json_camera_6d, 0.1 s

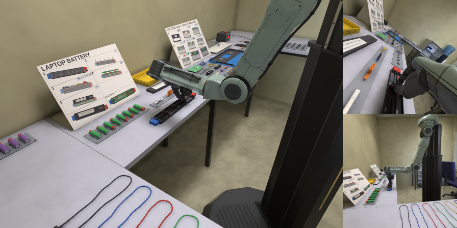R 56 -86 1143, 15 75 65, 74 -52 43, 0, tips 20 49 148, 23 64 150, 8 54 76, -13 52 67. Base. Camera 1334, -2 -84 -54
{"arm": {"position": [0.056, -0.086, 1.143], "rotation": [-0.661, -0.414, 0.625, 0.735, -0.523, 0.431], "gripper": 0.000, "thumb": [0.020, 0.049, 0.148], "index": [0.023, 0.064, 0.150], "middle": [0.008, 0.054, 0.076], "ring": [-0.013, 0.052, 0.067]}, "base": [0.000, 0.000, 0.000]}

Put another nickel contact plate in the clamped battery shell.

{"arm": {"position": [0.056, -0.084, 1.144], "rotation": [-0.662, -0.416, 0.624, 0.733, -0.532, 0.423], "gripper": 0.000, "thumb": [0.023, 0.065, 0.143], "index": [0.025, 0.048, 0.143], "middle": [0.008, 0.053, 0.076], "ring": [-0.013, 0.052, 0.067]}, "base": [0.000, 0.000, 0.000]}
